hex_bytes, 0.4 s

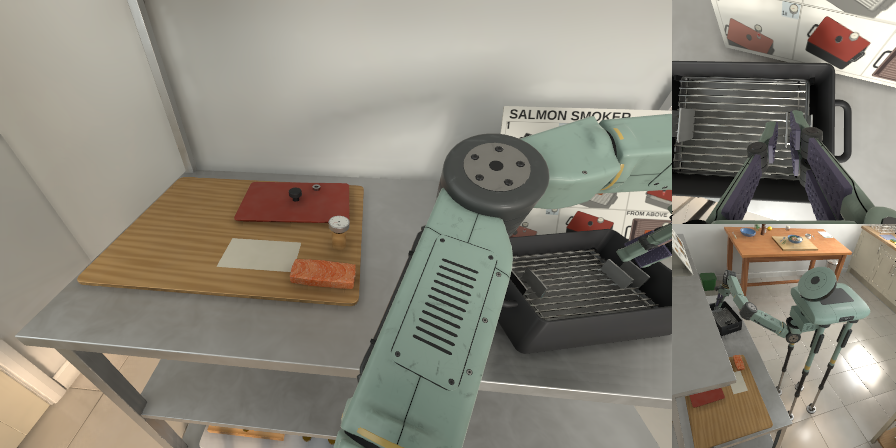R 493 336 356, -9 93 36, 99 4 15, 14. Base. Head 6 38. Camera 458, 0 62 79, 100 0 0

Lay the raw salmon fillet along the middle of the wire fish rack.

9404667268A67CC5D98A2800800800800800
